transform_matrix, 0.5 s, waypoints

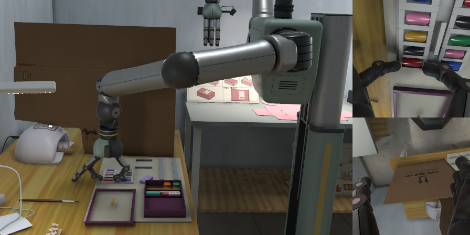R 279 -251 433, 0 0 -100, 0 100 0, 126, tips 0 -75 145, 23 74 147, 0 74 147, -23 74 147. L 615 220 15, 3 0 -100, -100 -9 -3, 31, tips 0 25 129, 23 -99 133, 0 -23 131, -23 -102 129. Base. Camera 385 1426 565, 1 -96 -27, -100 -2 3
right matrix: -1.000 0.000 -0.002 0.279 0.000 1.000 0.001 -0.251 0.002 0.001 -1.000 0.433; gripper: 0.126; thumb: 0.000 -0.075 0.145; index: 0.023 0.074 0.147; middle: 0.000 0.074 0.147; ring: -0.023 0.074 0.147
left matrix: 0.085 -0.996 0.027 0.615 -0.996 -0.085 0.001 0.220 0.001 -0.027 -1.000 0.015; gripper: 0.031; thumb: 0.000 0.025 0.129; index: 0.023 -0.099 0.133; middle: 0.000 -0.023 0.131; ring: -0.023 -0.102 0.129
base: 0.000 0.000 0.000

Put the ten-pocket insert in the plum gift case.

right matrix: -1.000 0.000 -0.002 0.279 0.000 1.000 0.001 -0.250 0.002 0.001 -1.000 0.433
left matrix: 0.085 -0.995 0.051 0.608 -0.996 -0.085 0.000 0.208 0.004 -0.051 -0.999 0.037; gripper: 0.021; thumb: 0.000 0.021 0.129; index: 0.023 -0.103 0.129; middle: 0.000 -0.018 0.130; ring: -0.023 -0.103 0.129
